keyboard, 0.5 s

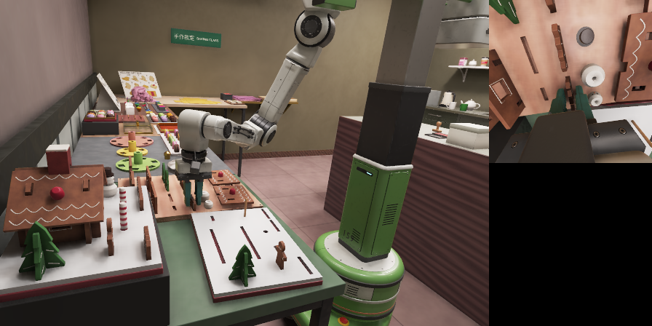R -122 384 799, 0 100 0, 93 0 38, 21. Base. Camera 404, 2 31 95, 100 -7 0

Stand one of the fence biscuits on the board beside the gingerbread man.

> r1 x13
